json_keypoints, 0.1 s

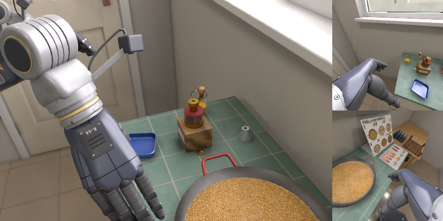R 457 -255 281, 26 18 -95, -2 -98 -19, 96, tips 15 -12 123, 21 106 124, 4 106 125, -13 107 122, -28 104 102. L 497 314 253, 24 -53 -81, -92 -40 -1, 96, tips 15 12 123, 21 -106 124, 4 -106 125, -13 -107 122, -28 -104 102. Base. Camera 376 -559 633, 34 74 -58, 88 -47 -8
{"right": {"points": [425.8, -276.4, 394.7, 457.6, -197.9, 291.7, 455.7, -311.8, 269.7], "thumb": [14.9, -12.0, 123.1], "index": [21.1, 105.6, 124.2], "middle": [3.9, 106.3, 125.3], "ring": [-12.6, 106.7, 121.6], "little": [-28.1, 104.3, 102.2]}, "left": {"points": [468.2, 377.5, 350.6, 444.2, 290.8, 252.3, 550.6, 337.1, 254.0], "thumb": [15.0, 12.0, 123.1], "index": [21.1, -105.6, 124.2], "middle": [4.0, -106.2, 125.3], "ring": [-12.6, -106.9, 121.5], "little": [-28.2, -104.4, 102.2]}, "base": [0.0, 0.0, 0.000]}

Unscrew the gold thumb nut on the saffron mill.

{"right": {"points": [428.8, -278.2, 393.0, 460.5, -199.5, 290.2, 458.5, -313.3, 267.9]}, "left": {"points": [471.5, 375.6, 349.9, 447.2, 289.2, 251.3, 553.6, 335.4, 252.9]}, "base": [19.8, -1.6, -0.086]}
